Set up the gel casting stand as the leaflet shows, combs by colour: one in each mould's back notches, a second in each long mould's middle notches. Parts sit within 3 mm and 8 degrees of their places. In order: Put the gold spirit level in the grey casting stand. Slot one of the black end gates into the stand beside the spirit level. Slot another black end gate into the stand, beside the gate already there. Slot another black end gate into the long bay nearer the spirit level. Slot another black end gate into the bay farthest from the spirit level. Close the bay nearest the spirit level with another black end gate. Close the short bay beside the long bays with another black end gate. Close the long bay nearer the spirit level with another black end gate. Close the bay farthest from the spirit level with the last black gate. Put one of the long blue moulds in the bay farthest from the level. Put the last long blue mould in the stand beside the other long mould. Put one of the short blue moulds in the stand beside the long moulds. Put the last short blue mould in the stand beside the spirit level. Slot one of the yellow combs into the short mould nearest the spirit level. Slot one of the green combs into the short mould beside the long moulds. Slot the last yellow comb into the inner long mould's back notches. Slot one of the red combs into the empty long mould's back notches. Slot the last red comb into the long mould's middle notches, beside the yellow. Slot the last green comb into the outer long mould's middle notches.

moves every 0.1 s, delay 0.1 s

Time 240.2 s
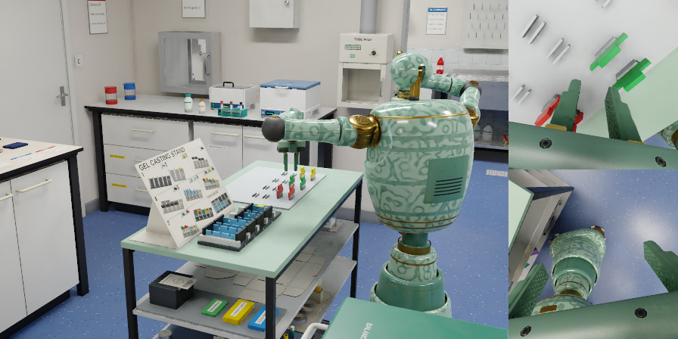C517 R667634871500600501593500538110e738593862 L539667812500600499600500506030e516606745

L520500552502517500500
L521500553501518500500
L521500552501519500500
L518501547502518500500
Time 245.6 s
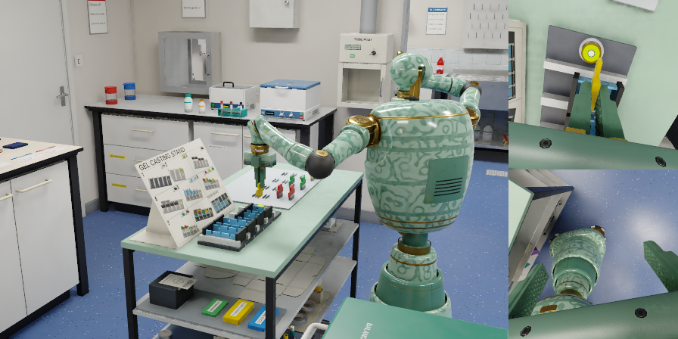C517 R667634871500600501593500538110e738593862 L502662730501600501591499459007e553627683

L492513481
L497512492
L499507498
L500502499
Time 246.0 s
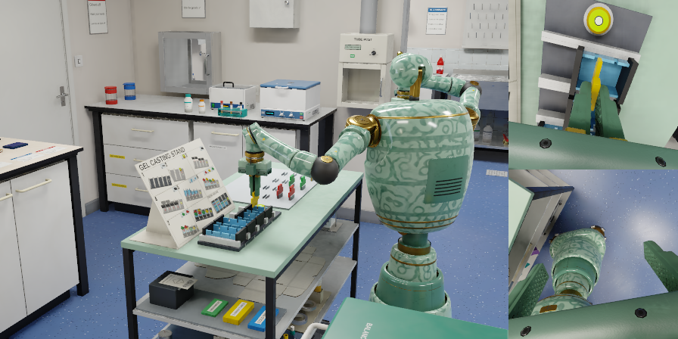C517 R667634871500600501593500538110e738593862 L499667723501600500591499459007e555631683

hold
hold
L500500499
L499501499500501500500
L499503499
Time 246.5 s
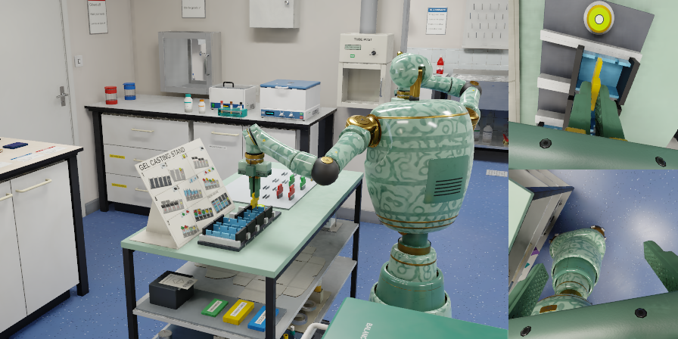C517 R667634871500600501593500538110e738593862 L499667723501600500591499459007e555632683

L500504499
L500505499500500501500e502510502
L500505500e501508502
L500504500e501505501
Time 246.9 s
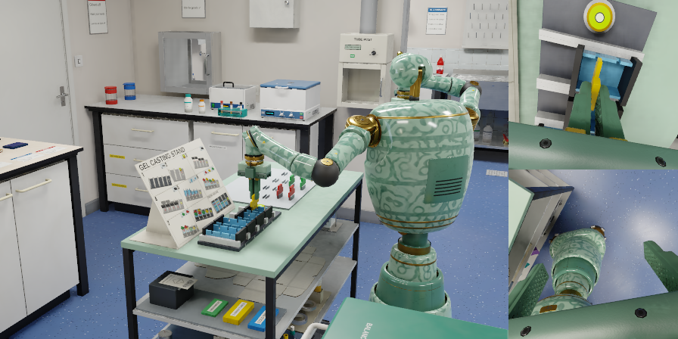C517 R667634871500600501593500538110e738593862 L499669723500600500591500458007e555634683

L500504500
L500505500
L501505500
L501505499
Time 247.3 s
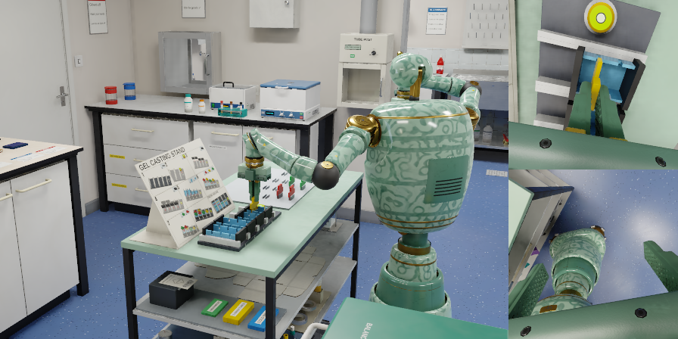C517 R667634871500600501593500538110e738593862 L498672723500600500591500458007e556636684

L500504499
L500504500
L500505500
L500505500
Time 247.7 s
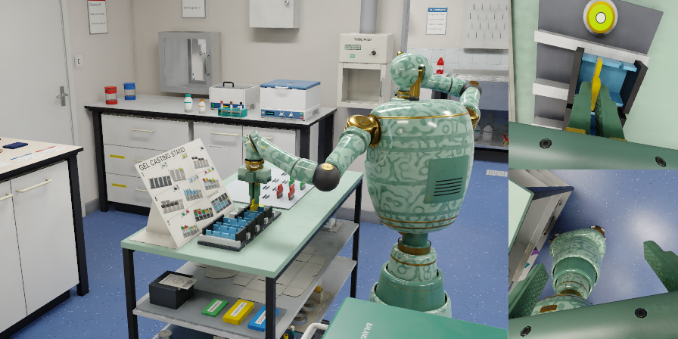C517 R667634871500600501593500538110e738593862 L499674723500600500591500458007e556637684

L500505499
L500504499
hold
hold
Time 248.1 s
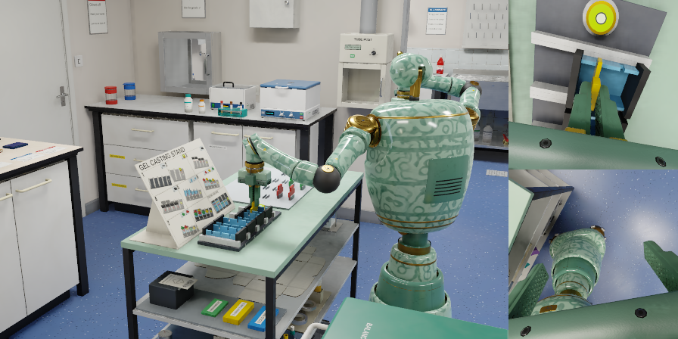C517 R667634871500600501593500538110e738593862 L499676723500600500591500458007e557639684

hold
L500500499500500500516
hold
hold
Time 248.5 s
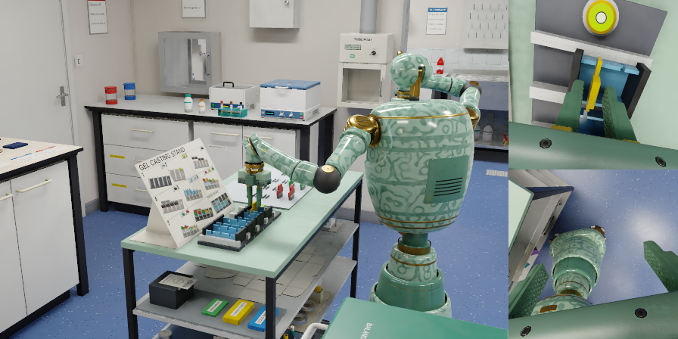C517 R667634871500600501593500538110e738593862 L499676723500600500591500458023e557639684

hold
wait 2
L501490501
L502481503e496486497
L506479515e492483499
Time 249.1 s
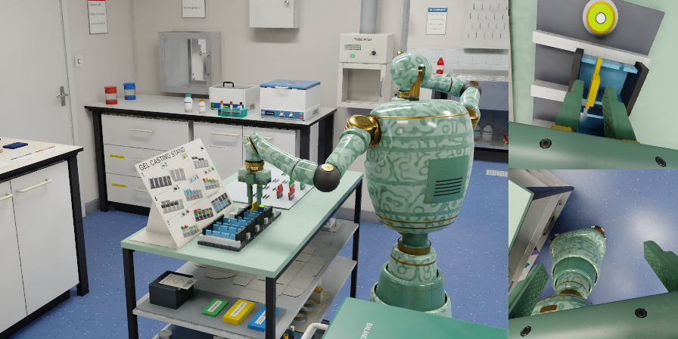C517 R667634871500600501593500538110e738593862 L499672723500600500591500458023e556636683

L512482529e489482501
L518488540e486483504
L521495546500500499507e482486508
L522499550e478487512
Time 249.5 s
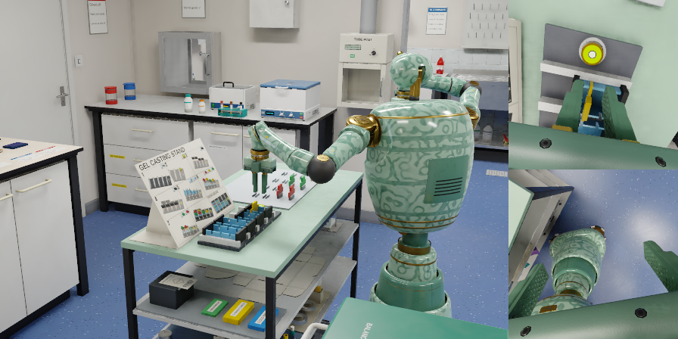C517 R667634871500600501593500538110e738593862 L506666739500600500591500458030e550629685

L521500550e475488516
L521499550e473490520
L522500550e471489524
L522500550e470488528
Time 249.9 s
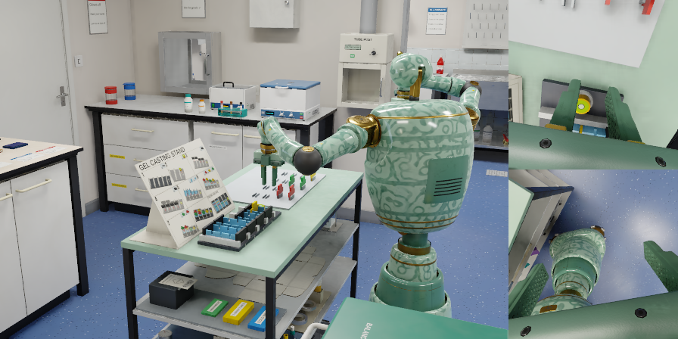C517 R667634871500600501593500538110e738593862 L515666760500600500591500458030e538623694

L522500551e469488533
L522499551e469487539
L522499550501499500500e471486544
L522500550
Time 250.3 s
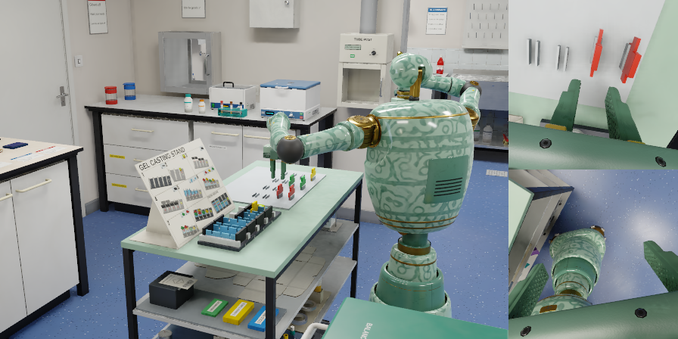C517 R667634871500600501593500538110e738593862 L524667782500600499591500458030e525617710

L521500551
L521499550
L521500549
L519502545
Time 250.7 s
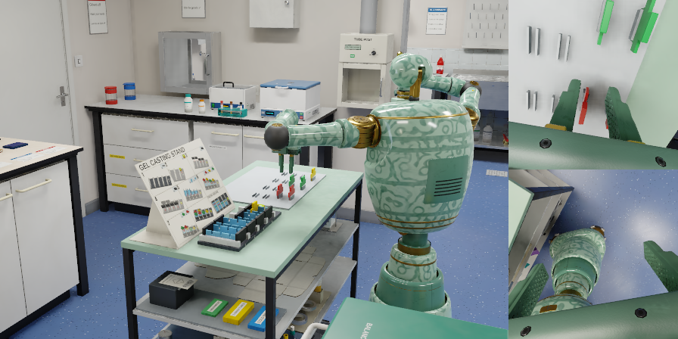C517 R667634871500600501593500538110e738593862 L533667803500600499591500459030e517612733

L516506538e495490545
L510510526
L505511514501500500500
L502508505
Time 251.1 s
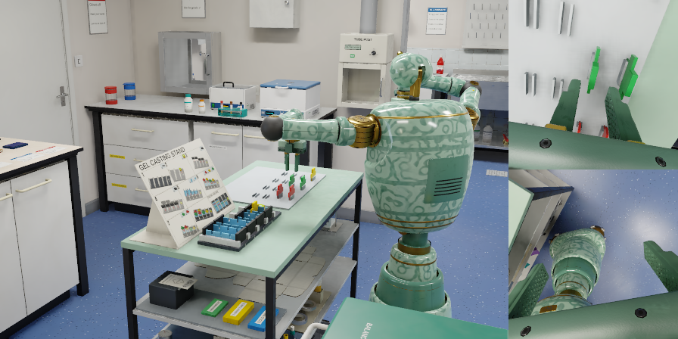C517 R667634871500600501593500538110e738593862 L539671815500600499591500459030e515609747

L500503502
hold
hold
L499503499
L499507499500499500500
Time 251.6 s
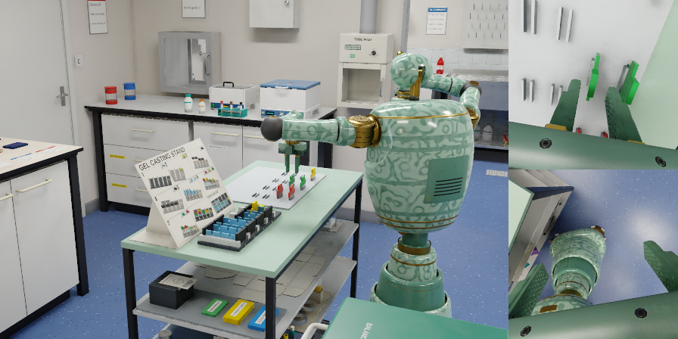C517 R667634871500600501593500538110e738593862 L539672815500600500591500459030e515610747

L499512499
L500514500
L500512500
L500507500
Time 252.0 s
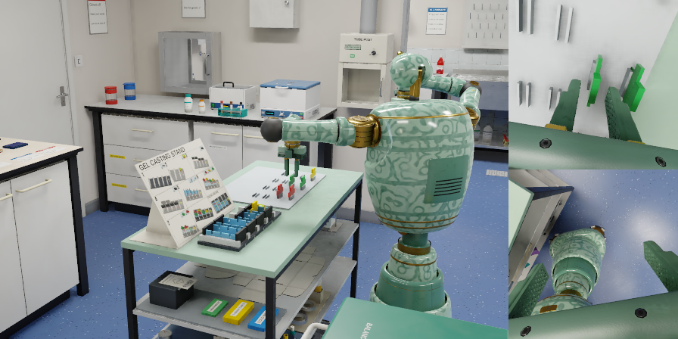C517 R667634871500600501593500538110e738593862 L538677815500600500591500459030e515611748

hold
hold
L500499499500500500470
hold
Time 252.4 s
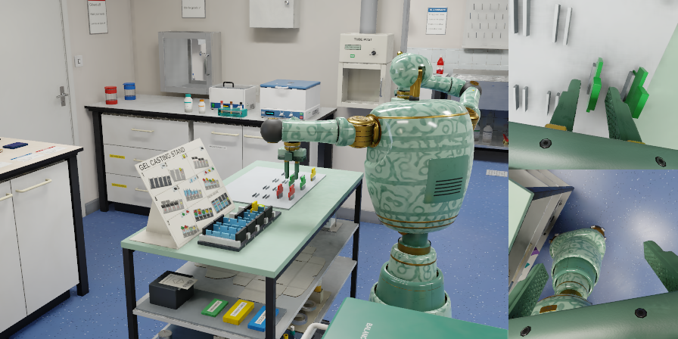C517 R667634871500600501593500538110e738593862 L538678815500600500591500459028e515612748

hold
L501500500
hold
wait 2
L500490500
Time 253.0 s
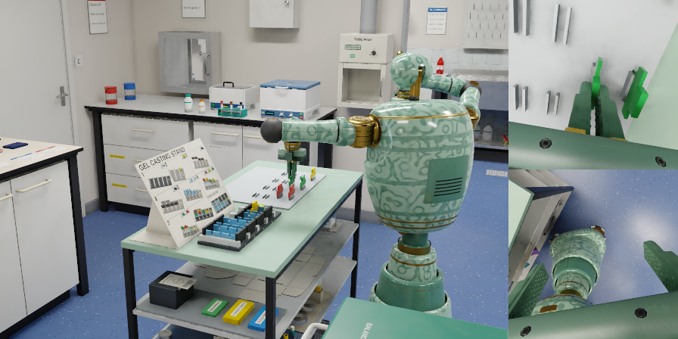C517 R667634871500600501593500538110e738593862 L538678815500600500591500459007e515612748

L500479500
L500466498
L499458495
L494457485
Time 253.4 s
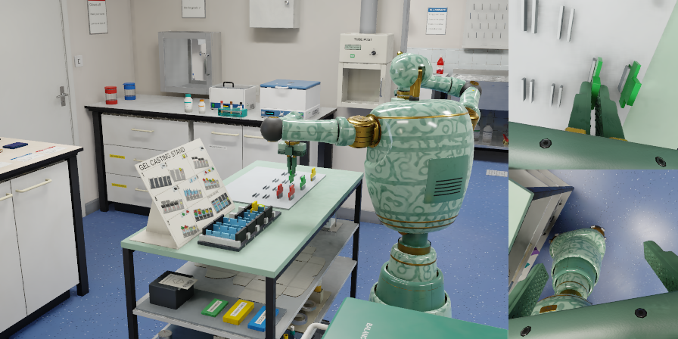C517 R667634871500600501593500538110e738593862 L538668815500600500591500460007e516608746

L488460472
L483473459
L480488451
L478497448
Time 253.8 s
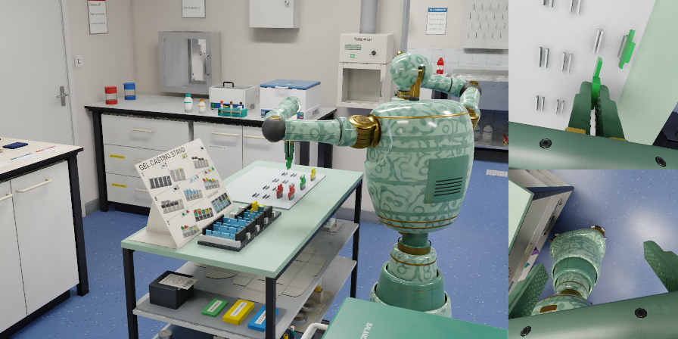C517 R667634871500600500593500538110e738593862 L533654802500600501591500459007e518610729

L477499447
L478500447e522523453
L478500447499501500500e525522455
L478501448e527512457
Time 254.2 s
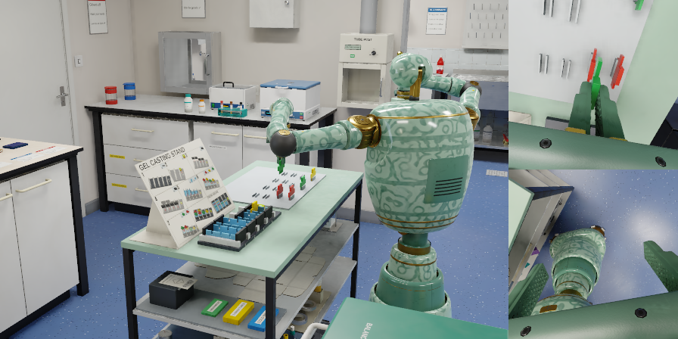C517 R667634871500600500593500538110e738593862 L523654780501600501591500459007e527620708

L477501447e530502458
Re500500500 L478500447e531496462
L477499446e532492466
L477500446e532494469
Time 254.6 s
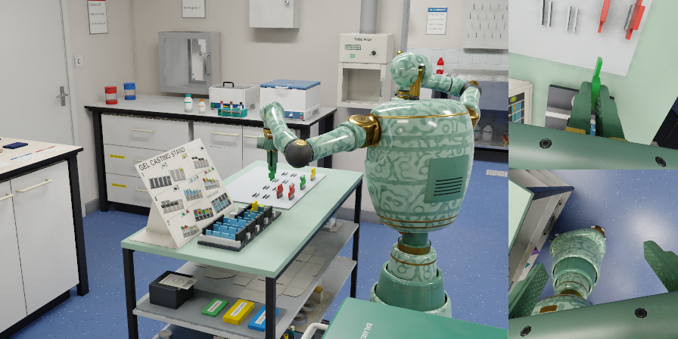C517 R667634871500600500593500538110e738593862 L514654758501600501591499459007e540619692

L477500446e530494474
L477499446
L477500445
L477500447e519501488
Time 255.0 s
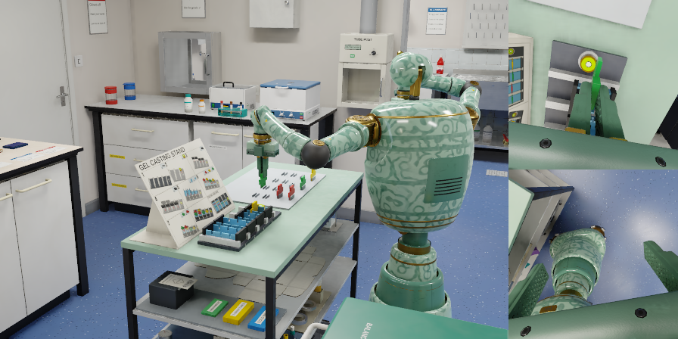C517 R667634870500600501593500538110e738593862 L504654735501600500591499459007e550619683

L477501447e514504492
L478507449499500501500
L480515452
L486523465e505514499
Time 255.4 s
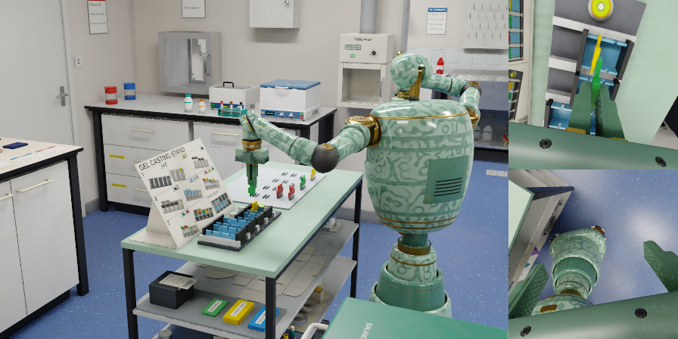C517 R667634871500600501593500538110e738593862 L494656714501600501591499458007e555623681

L492527480
L496523491
L499516497
L500508499
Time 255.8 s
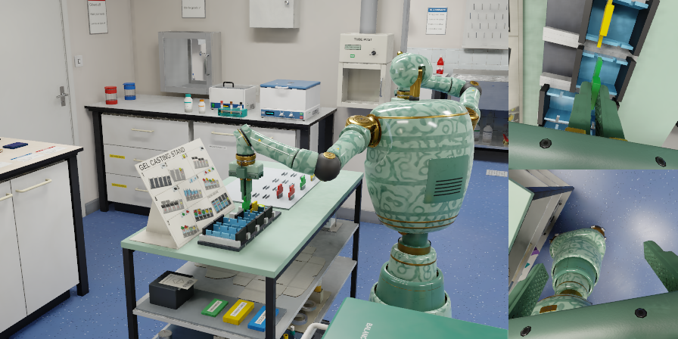C517 R667634871500600501593500538110e738593862 L491666706501600500591499459007e556629681

hold
hold
L500500500
L499501499
L499502498499501501500
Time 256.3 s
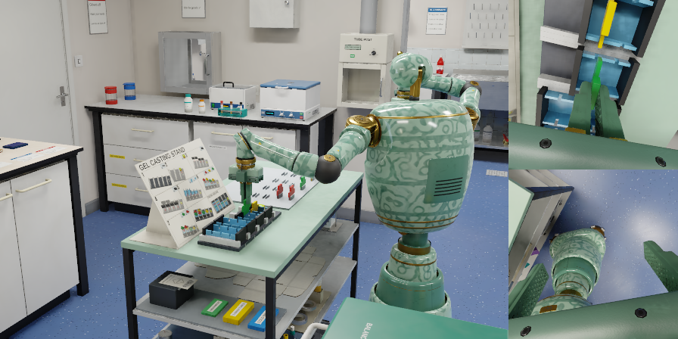C517 R667634871500600501593500538110e738593862 L491667706501600500591499459007e556629681

L499503499
L500504500
L500505500
L500505499
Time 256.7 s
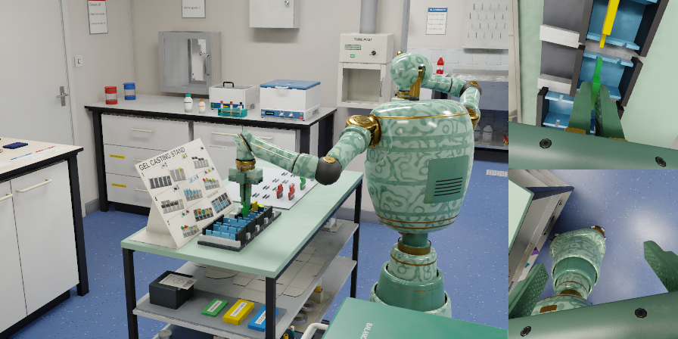C517 R667634871500600501593500538110e738593862 L491669706500600499591500458007e556631682

L500505499
L501505500
L501504500e502507501
L500504500
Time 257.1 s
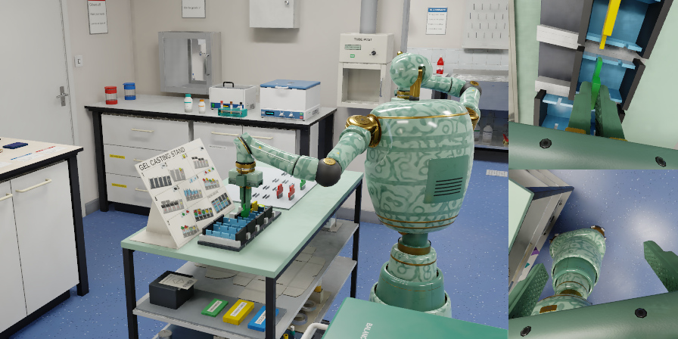C517 R667634871500600501593500538110e738593862 L491671706500600499591500458007e557633682

L500505500
L500505500
L500504500
L500504500
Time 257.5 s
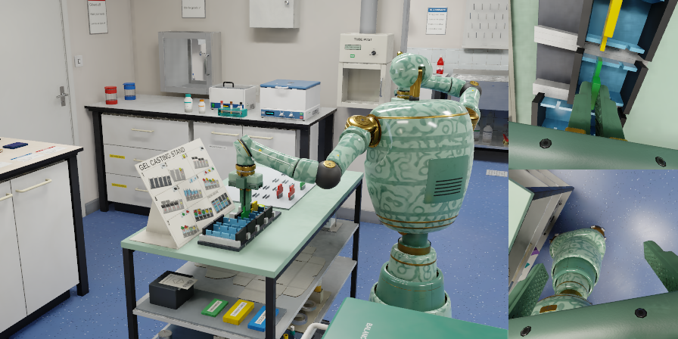C517 R667634871500600501593500538110e738593862 L491674706500600499591500458007e557635682

L500505499
L500505499
L500503500
hold
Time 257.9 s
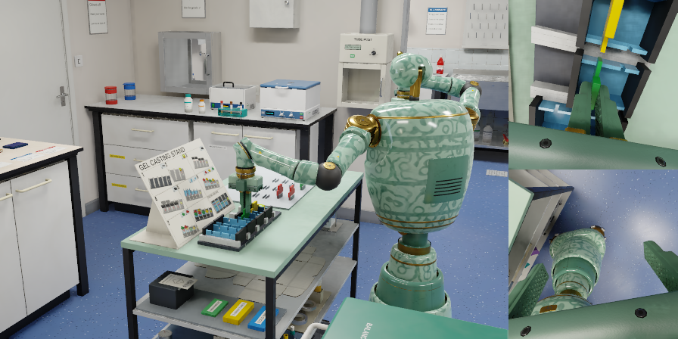C517 R667634871500600501593500538110e738593862 L491676706500600499591500458007e557636683

hold
hold
L500499500500500500516
hold
hold
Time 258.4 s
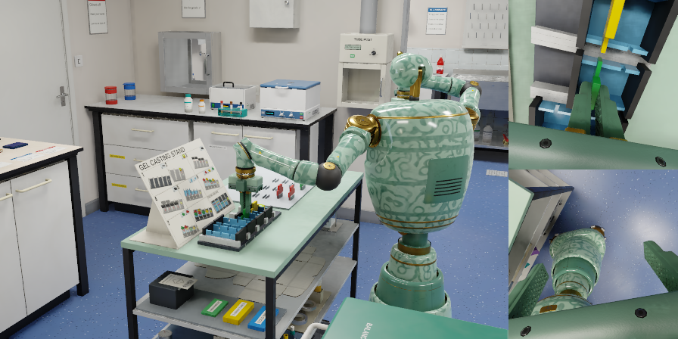C517 R667634871500600501593500538110e738593862 L491676706500600499591500458023e557636683

hold
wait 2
L501490500
L503481503e499489497
L509479516
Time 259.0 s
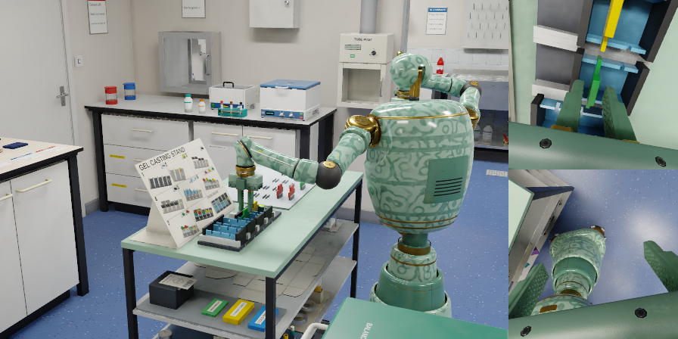C517 R667634871500600501593500538110e738593862 L491672706500600499591500458023e557633682

L516482530
L522489541
L526495547501500499507e497489499
L528499550e491492504
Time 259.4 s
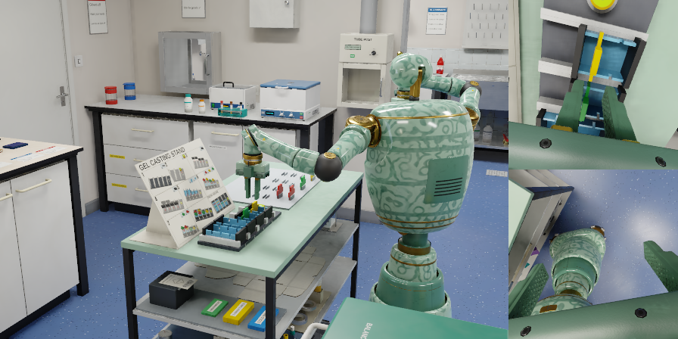C517 R667634871500600501593500538110e738593862 L500666722499600499591500458030e556626681

L527500551e488491505
L527501552e483488508
L528500551e479489512
L528500551501499499500e475490516
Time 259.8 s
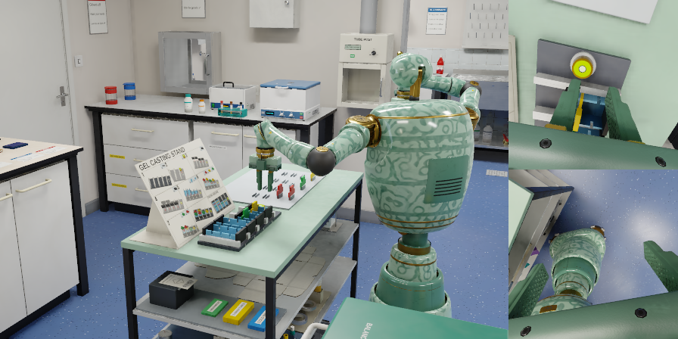C517 R667634871500600501593500538110e738593862 L511666744499600499591500458030e549622684

L528500551e471489521
L527500551e468490526
L527500551e466491532
L527500551e465491539
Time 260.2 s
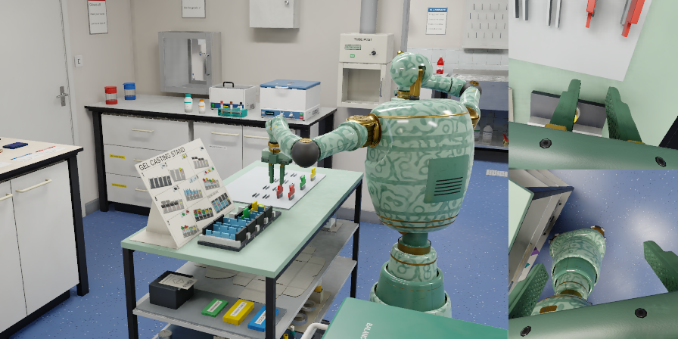C517 R667634870500600501593500538110e738593862 L523666765500600499591500459030e536617695

L528500551e466492543
L528499551
L527499551
L527499551
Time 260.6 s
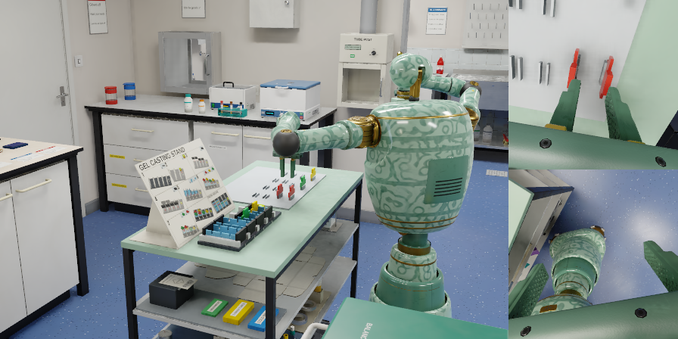C517 R667634871500600501593500538110e738593862 L534666787500600499591500459030e522614717

L527500551
L528500551
L528499551e491493564
L528499551e497491564
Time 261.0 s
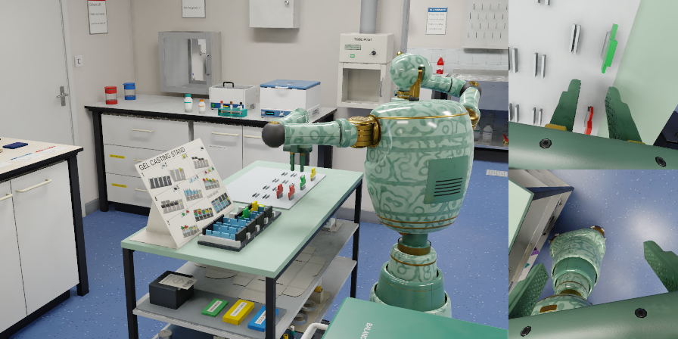C517 R667634871500600501593500538110e738593862 L546667809500600499591500459030e515612744

L527499551
L527500551501499500500
L527500550
L524503546
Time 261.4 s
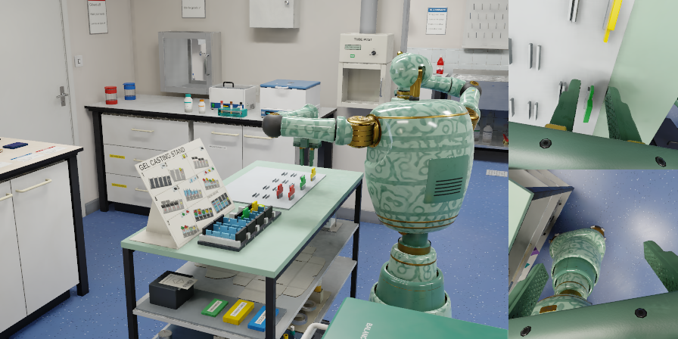C517 R667634871500600501593500538110e738593862 L558667830500600499591500459030e519609770

L520506538
L513510525
L507513514
L503509506
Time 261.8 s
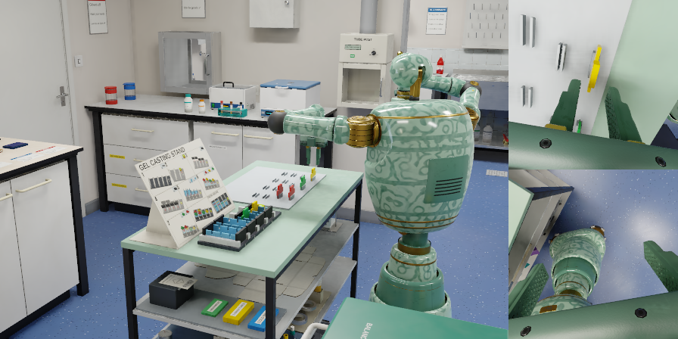C517 R667634871500600501593500538110e738593862 L564671842500600499591500459030e523611782

L501503502
hold
hold
L500504500
L499508500501500499500
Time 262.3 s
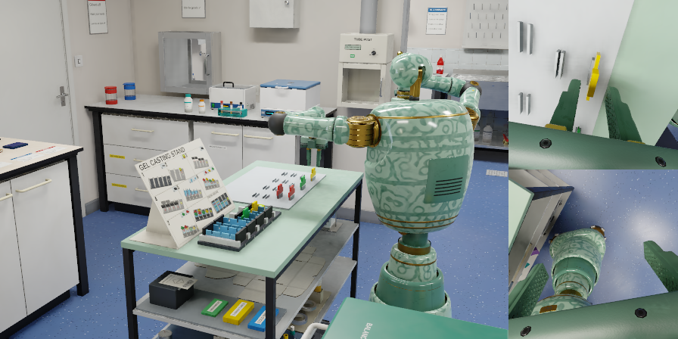C517 R667634871500600501593500538110e738593862 L564672842500600500591500459030e523612783

L499512500
L500514500
L500512500
L500507500
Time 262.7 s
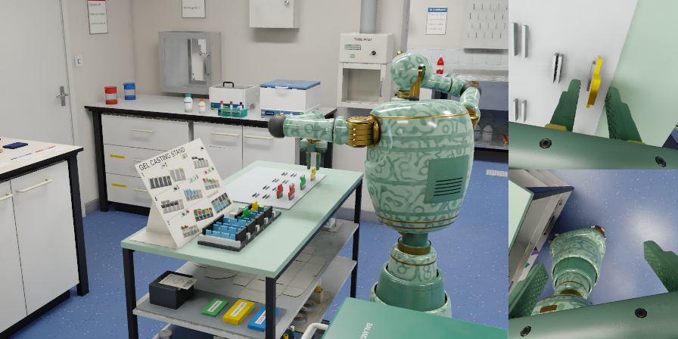C517 R667634871500600501593500538110e738593862 L564677842501600501591500459030e523616783

hold
hold
L500500499500500500470
hold
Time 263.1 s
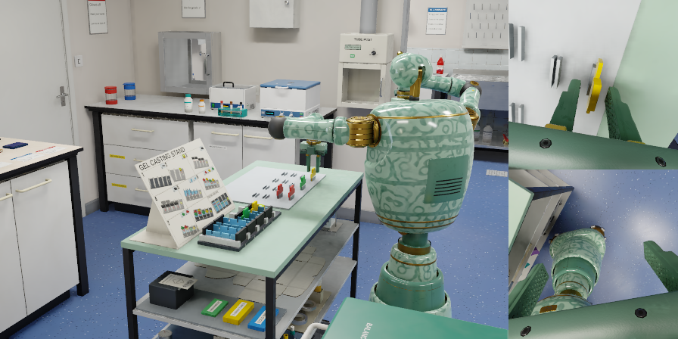C517 R667634871500600501593500538110e738593862 L564679842501600501591500459030e523616782

hold
hold
hold
hold
L500490500
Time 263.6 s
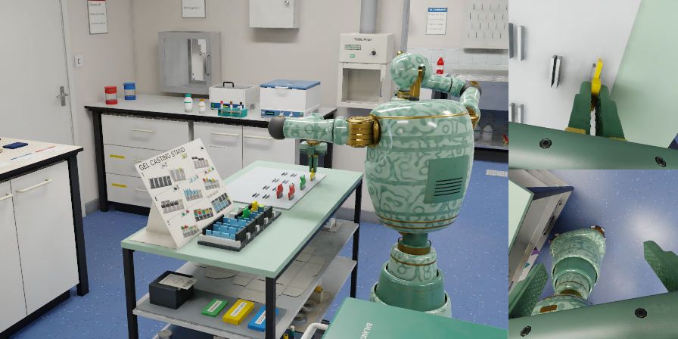C517 R667634871500600501593500538110e738593862 L564679842501600500591500459007e523616782

L500479499
L497469494
L492464486
L484469473
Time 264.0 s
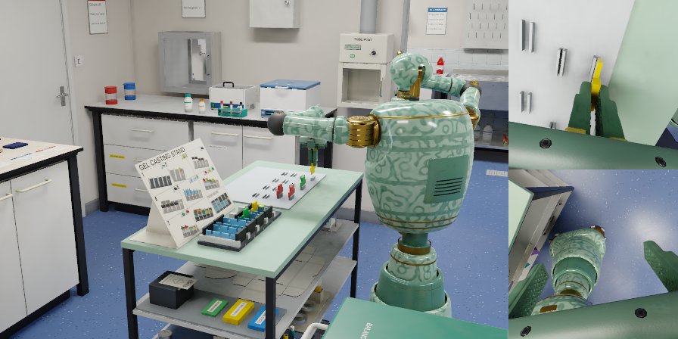C517 R667634871500600500593500538110e738593862 L562667840501600501591500459007e522610779

L477480461
L474490454
L472496452
L472500452
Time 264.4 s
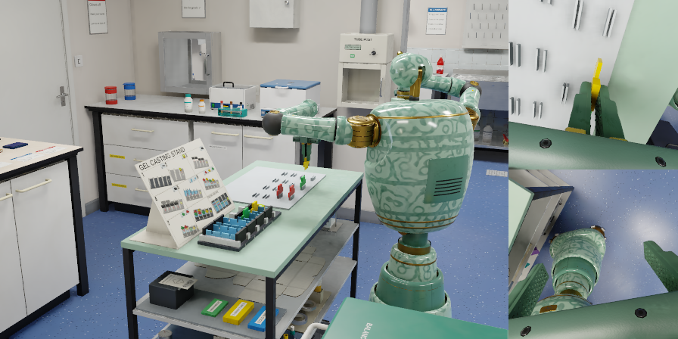C517 R667634871500600500593500538110e738593862 L552661822501600502591500459007e516608758

L472501452
L472500451
L472500451
L472500451
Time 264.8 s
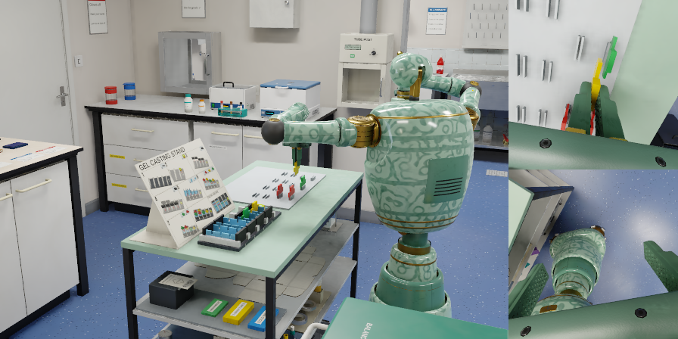C517 R667634871500600500593500538110e738593862 L540662802501600501591500459007e517611733

L472500452
L472500452
L471501451499501501500e524511448
L471501451e527512454
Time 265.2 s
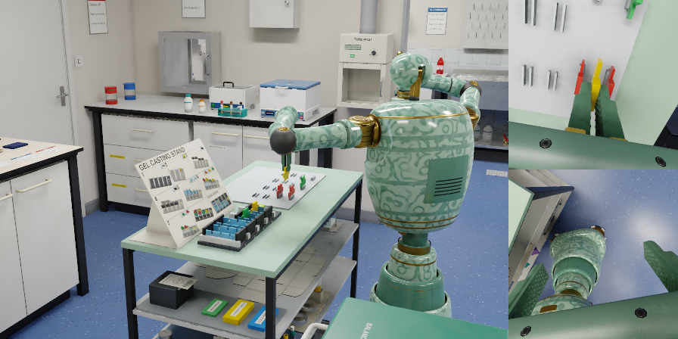C517 R667634871500600500593500538110e738593862 L527662782501600501591500459007e526615710

L472500452e528511460
L472500452e529510463
L472500452e528510469
L471500451e526510475
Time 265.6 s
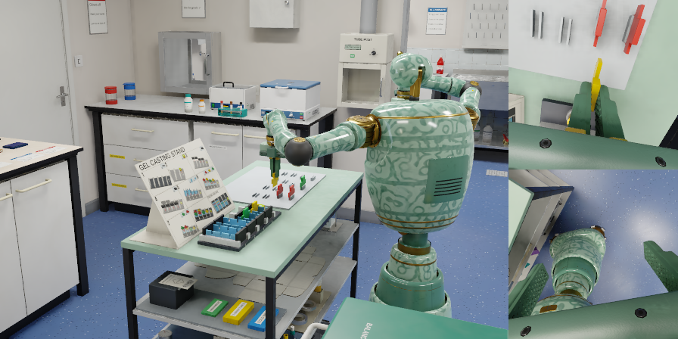C517 R667634871500600500593500538110e738593862 L516662762501600501591500459007e538620694

L471500451e525510478
L472500451e521510484
L472500451e518510487
L471500451e514508491
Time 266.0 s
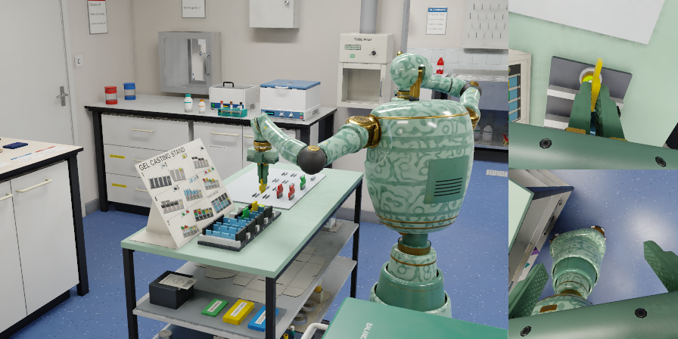C517 R667634871500600501593500538110e738593862 L504662742501600501591499459007e547624687

L471500451e510507494
L471500451e507509497
L472500452e504504498
L472500451e501499499
